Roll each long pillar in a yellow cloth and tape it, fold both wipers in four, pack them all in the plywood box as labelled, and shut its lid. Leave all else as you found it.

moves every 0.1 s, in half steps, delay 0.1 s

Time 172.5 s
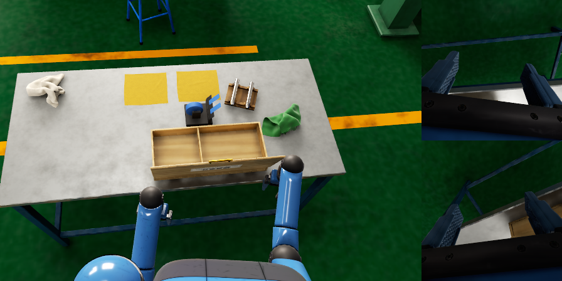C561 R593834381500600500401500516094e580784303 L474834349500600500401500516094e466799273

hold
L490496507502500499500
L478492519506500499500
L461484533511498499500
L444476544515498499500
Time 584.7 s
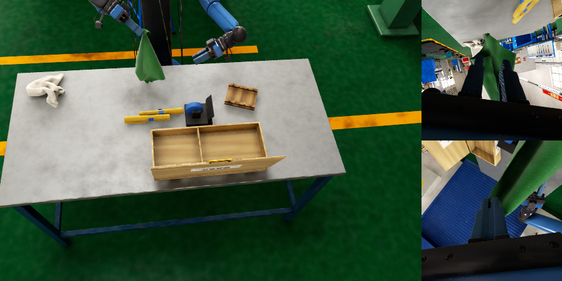C561 R453763514576554464487567573002e407791588 L504819531416543468515463408026e515793619

L458496482501500502503
L461496482
L461496482503500501504
L460498481503500501500
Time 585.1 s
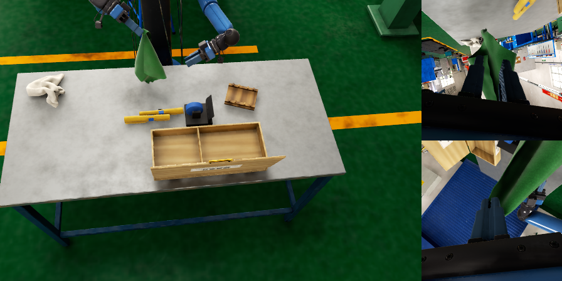C561 R453763514576554464487567573002e407791588 L495818526415543469516464408030e514793619

L462498480501500502500
L469498485501500502500
L479498491
L488498495
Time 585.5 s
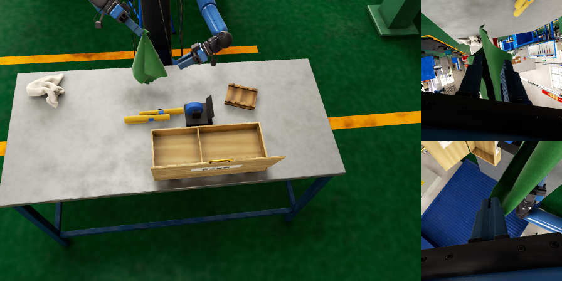C561 R453763514576554464487567573002e407791588 L487818523415543470516466407030e514792617

hold
hold
hold
hold
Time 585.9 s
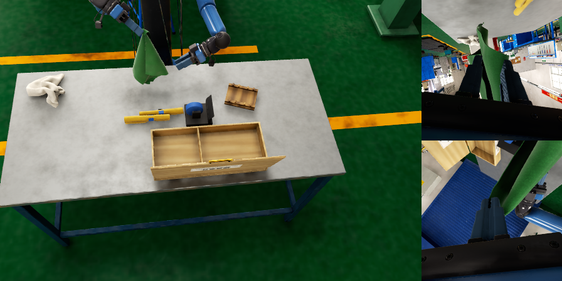C561 R453763514576554464487567573002e407791588 L486818522415542469516465408030e514792617

hold
hold
hold
hold
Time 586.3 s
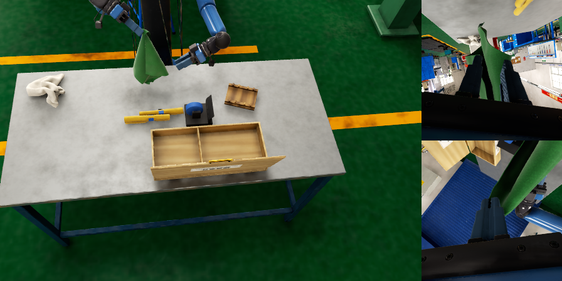C561 R453763514576554464487567573002e407791588 L487818522415542469516465408030e514792617

hold
hold
hold
hold
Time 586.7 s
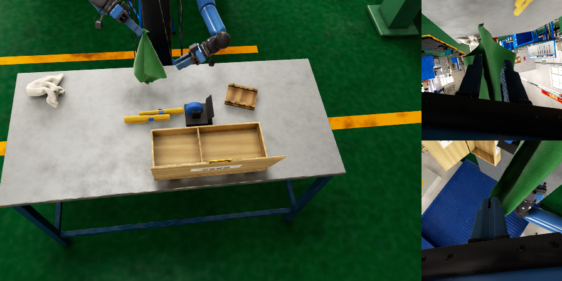C561 R453763514576554464487567573002e407791588 L487818522415542469516465408030e514792617

hold
hold
hold
hold
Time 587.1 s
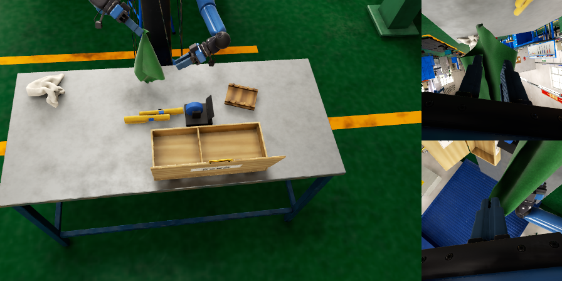C561 R453763514576554464487567573002e407791588 L487818522415542469516465408030e514792617

hold
hold
hold
hold
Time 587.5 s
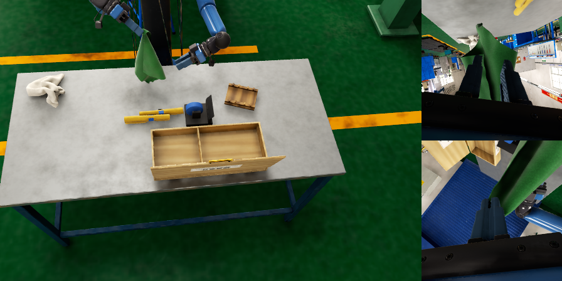C561 R453763514576554464487567573002e407791588 L487818522415542469516465408030e514792617

hold
hold
hold
hold
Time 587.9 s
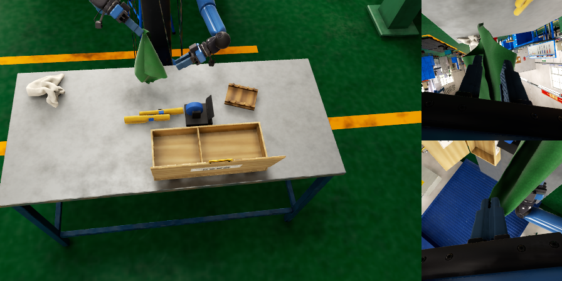C561 R453763514576554464487567573002e407791588 L487818522415542469516465408030e514792617

hold
hold
hold
hold
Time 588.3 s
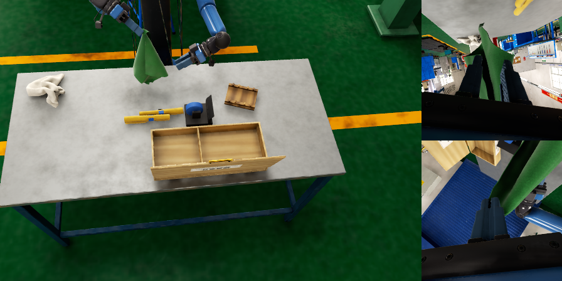C561 R453763514576554464487567573002e407791588 L487818522415542469516465408030e514792617

hold
hold
hold
hold
hold
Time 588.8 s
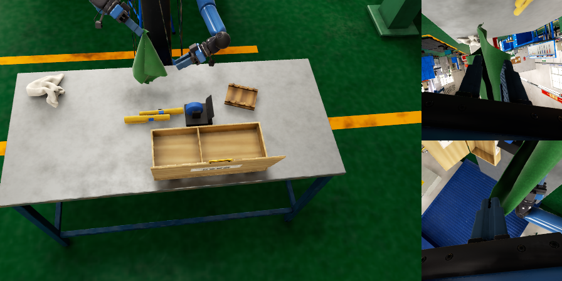C561 R453763514576554464487567573002e407791588 L487818522415542469516465408030e514792617

hold
hold
hold
hold
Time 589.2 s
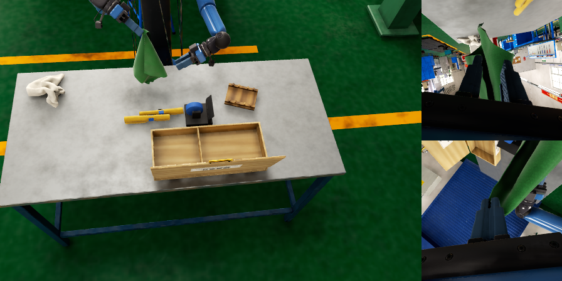C561 R453763514576554464487567573002e407791588 L487818522415542469516465408030e514792617

hold
hold
hold
hold
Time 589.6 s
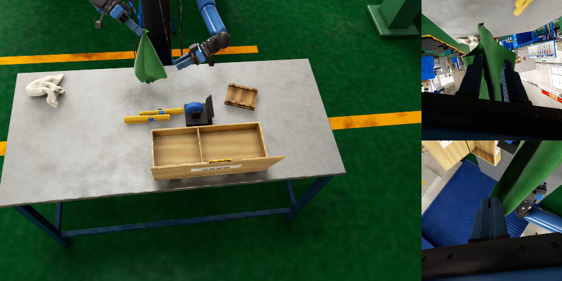C561 R453763514576554464487567573002e407791588 L487818522415542469516465408030e514792617

hold
hold
hold
hold
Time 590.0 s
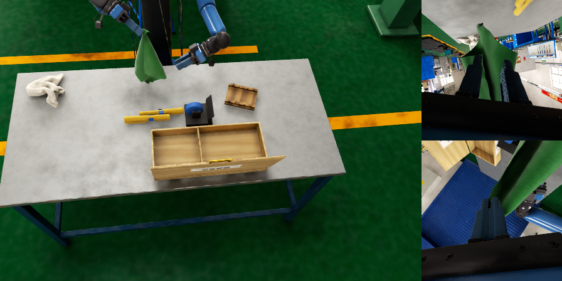C561 R453763514576554464487567573002e407791588 L487818522415542469516465408030e514792617

hold
hold
hold
hold
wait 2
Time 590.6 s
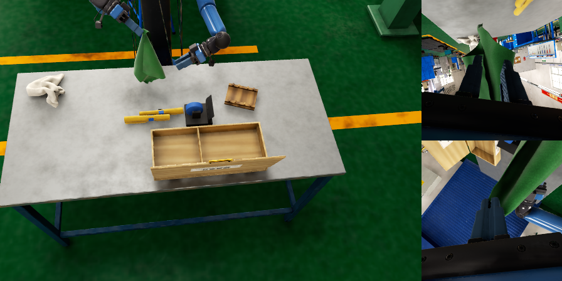C561 R453763514576554464487567573002e407791588 L487818522415542469516465408030e514792617

hold
hold
hold
hold
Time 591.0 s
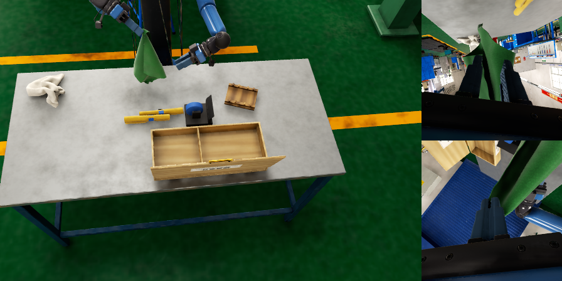C561 R453763514576554464487567573002e407791588 L487818522415542469516465408030e514792617

hold
hold
hold
hold
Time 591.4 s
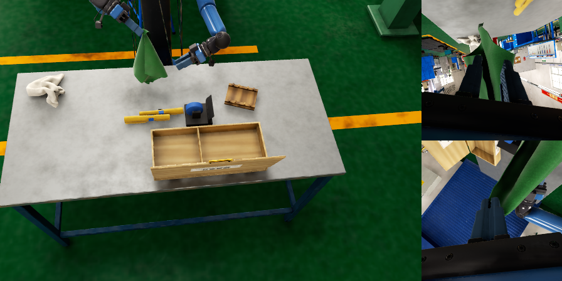C561 R453763514576554464487567573002e407791588 L487818522415542469516465408030e514792617

hold
hold
hold
hold
hold
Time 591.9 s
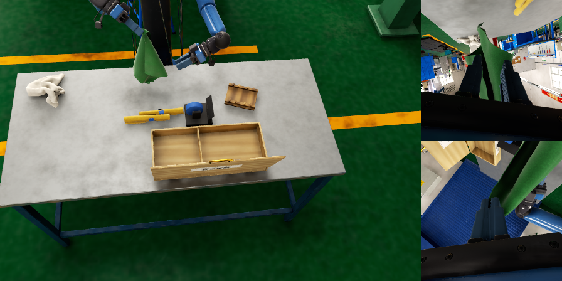C561 R453763514576554464487567573002e407791588 L487818522415542469516465408030e514792617

hold
hold
hold
hold
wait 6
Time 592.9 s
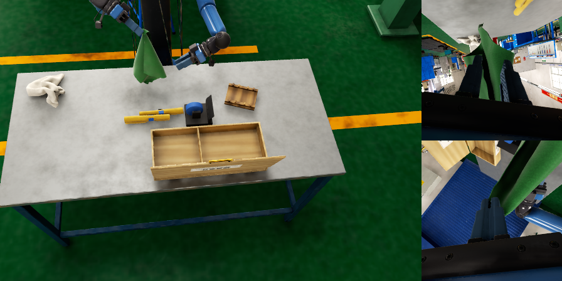C561 R453763514576554464487567573002e407791588 L487818522415542469516465408030e514792617

hold
hold
hold
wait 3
R499498498497504504500 L502500499
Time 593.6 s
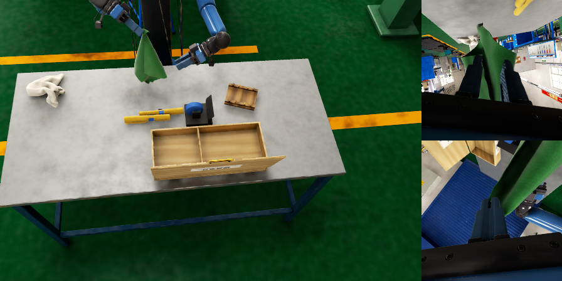C561 R453763514576554464487567573002e407791588 L487818522415542469516465408030e514792617

R498498492498508508500 L503498496
R495498487498514513500 L502498492
R494500485496518518500 L501498490
R494500485497518520500 L501498490
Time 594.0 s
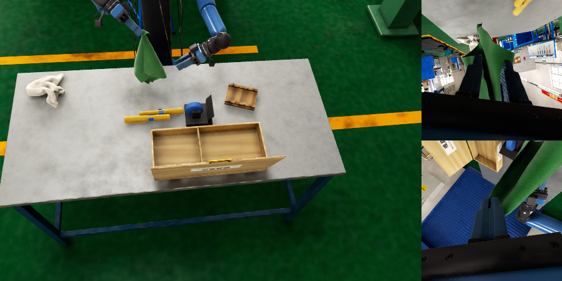C561 R452763512569559458487567573002e408791586 L487818521415542469516466408030e515792616

R493498483496518518500 L504498491
R491498484496518518500 L504500491
R491498484494518519500 L501500490
R492498486495518521500 L500498491
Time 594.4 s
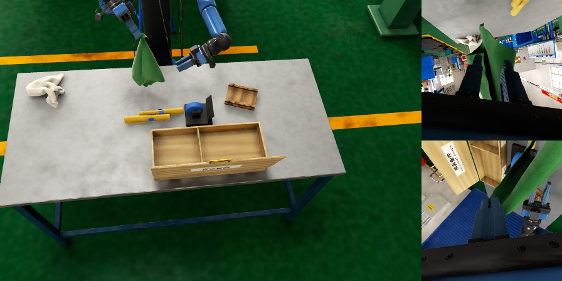C561 R451763509553566448488568573002e411790583 L488818519415542469516466407030e516792613

R492498486497518520500 L501498493
R492498486496518518500 L502498492
R492500486496518518500 L501498490
R491500487496518518500 L500500491
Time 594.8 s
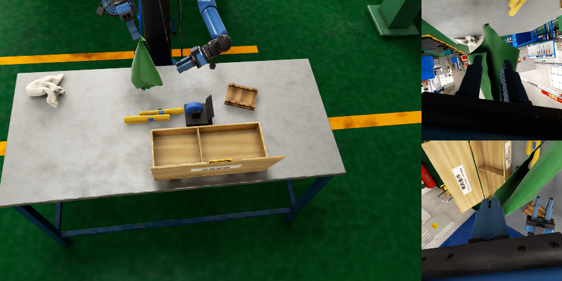C561 R449763505535571439488568572002e415789580 L488817517415542469516465408030e516792611

R491500487494518519500 L500500491
R491500487495520521500 L500498491
R491498487496520522500 L498498492
R492498489496520522500 L498500492
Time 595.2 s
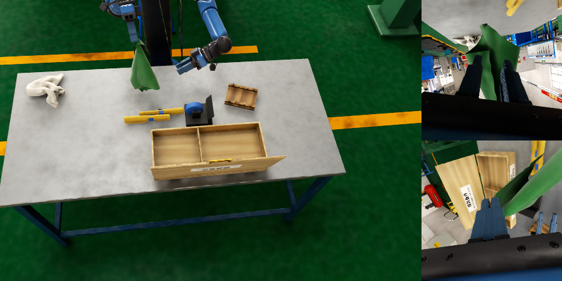C561 R447763502515573433488568572002e420788579 L488817515415542469516465408030e516792610

R490500490495520521500 L500500491
R490500490495520521500 L500500491
R490500490497520520500 L500500491
R490500490497520520500 L500500491
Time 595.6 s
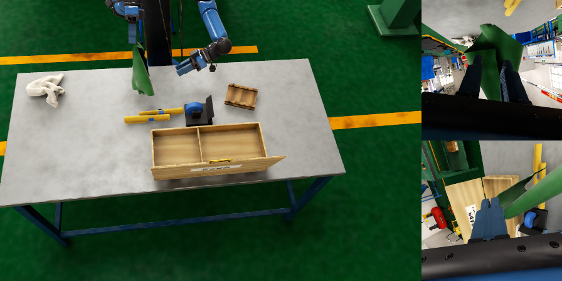C561 R445763500493572431488568572002e425787578 L487817513415542470516466407030e517791608

R490498490496520522500 L500498491
R491498491496520522500 L498498492
R491498491495520521500 L499500494
R489498492495520521500 L501500493
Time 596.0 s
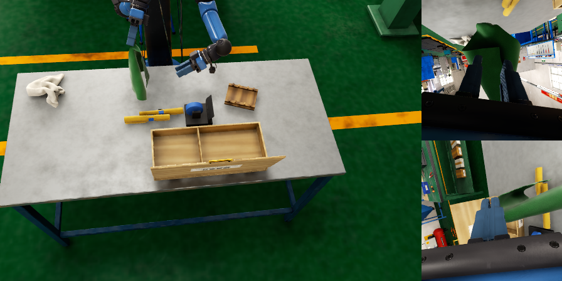C561 R443763497471567432487568572002e429785577 L487817511415542469516466407030e517791606

R490498494495520521500 L500498491
R493500495498516517500 L499500494
R495500496498512513500 L498500496
hold
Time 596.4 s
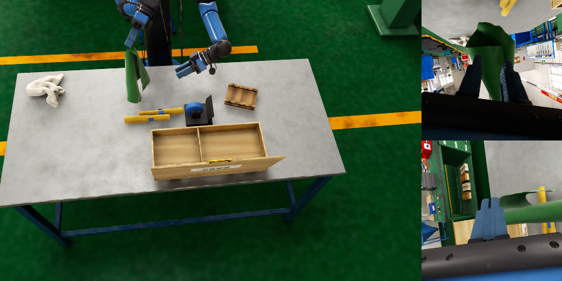C561 R441763496453560435487568572002e432784576 L487817509415542469516466407030e517791605

hold
hold
hold
hold
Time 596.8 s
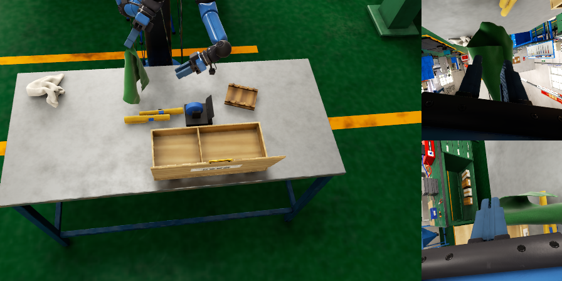C561 R441763496451559436488568572002e432784576 L487817509415542469516465408030e517791605

hold
hold
hold
hold
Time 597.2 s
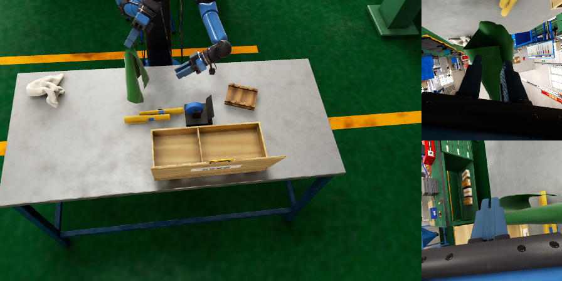C561 R441763496451559436488568572002e432784576 L487817509415542469516465408030e517791605

hold
hold
hold
hold
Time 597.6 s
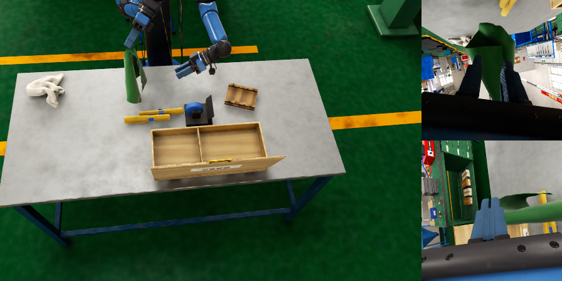C561 R441763496451559436488568572002e432784576 L487817509415542469516465408030e517791605

hold
hold
hold
hold
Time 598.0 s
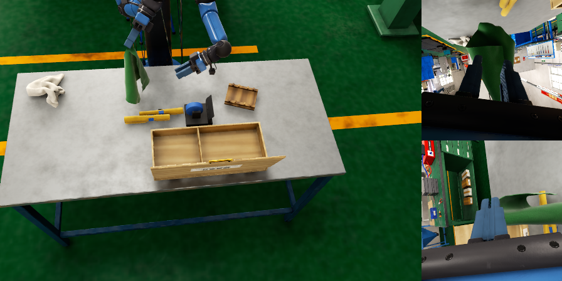C561 R441763496451559436488568572002e432784576 L487817509415542469516465408030e517791605

hold
hold
hold
hold
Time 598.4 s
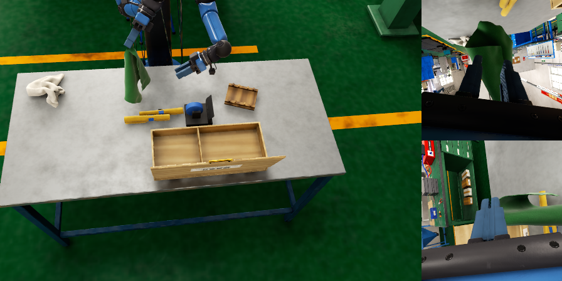C561 R441763496451559436488568572002e432784576 L487817509415542469516465408030e517791605

hold
hold
hold
hold
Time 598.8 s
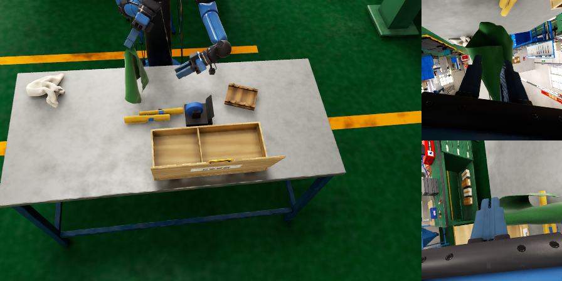C561 R441763496451559436488568572002e432784576 L487817509415542469516465408030e517791605

hold
hold
hold
hold
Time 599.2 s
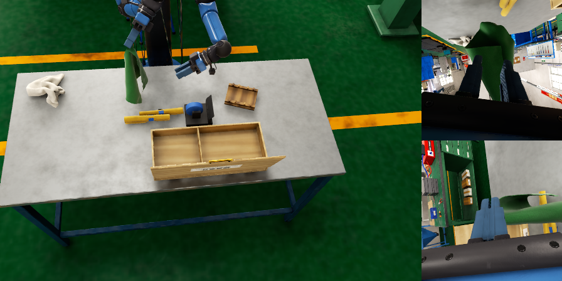C561 R441763496451559436488568572002e432784576 L487817509415542469516465408030e517791605

hold
hold
hold
hold
